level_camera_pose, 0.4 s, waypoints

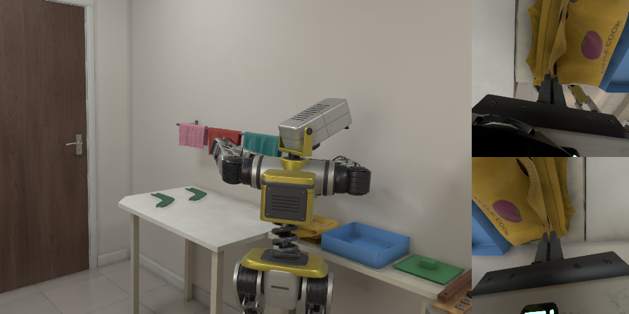R 359 540 1952, 23 97 -12, -65 25 72, 4. L 266 539 1863, 23 97 -12, 65 -24 -72, 3. Base. Camera 649, 1 16 99, 100 -4 0
R590635738523597488435525572004 L566635716523597488565476428003 B500500500

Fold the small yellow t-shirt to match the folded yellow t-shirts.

R589636739525596487435526572001 L565636717524596487565474428000
